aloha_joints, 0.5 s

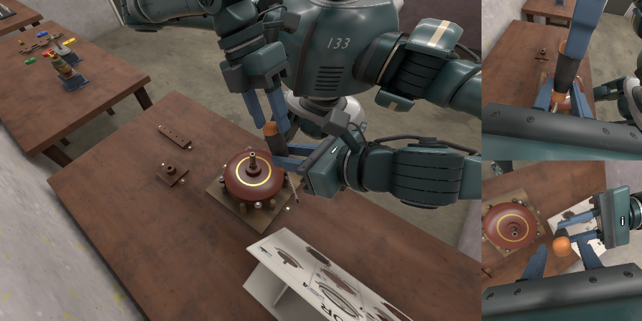R joints 112 20 -76 102 -69 78 -84, 372 65 335, 9 47 -88, 12 87 48, 52. L joints 109 67 -97 119 -37 53 -56, 380 106 279, -1 -85 -53, -100 6 -6, 29. Torso joints 379. Base. Camera 604 220 623, -39 -41 -82, -64 77 -8
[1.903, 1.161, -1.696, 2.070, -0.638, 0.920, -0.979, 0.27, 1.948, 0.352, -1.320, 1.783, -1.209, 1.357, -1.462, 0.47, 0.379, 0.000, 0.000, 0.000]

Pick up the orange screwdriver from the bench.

[1.903, 1.162, -1.696, 2.071, -0.637, 0.919, -0.979, 0.00, 1.902, 0.311, -1.369, 1.796, -1.279, 1.302, -1.437, 0.47, 0.379, 0.000, 0.000, 0.000]
